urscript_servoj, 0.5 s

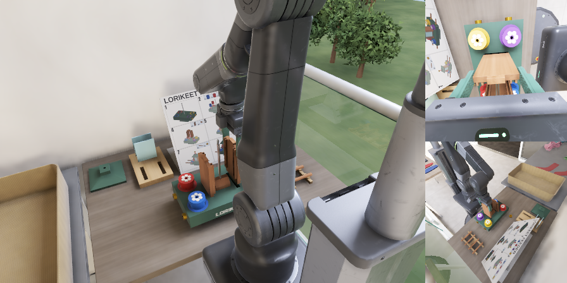R joints 0 8 115 0 57 90, 349 -65 224, 1 0 -100, -100 0 -1, 79. Torso joints 470. Base. Camera -294 258 738, 76 -31 -57, -41 -91 -6
servoj([0.0003, 0.1413, 1.9986, -0.0006, 0.9946, 1.5713])
rq_move(71)
set_torso([0.470])
set_base([0.000, 0.000, 0.0000])

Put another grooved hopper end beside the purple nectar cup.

servoj([-0.0030, 0.1858, 2.0311, -0.0006, 0.9178, 1.5741])
rq_move(94)
set_base([0.000, 0.000, 0.0003])
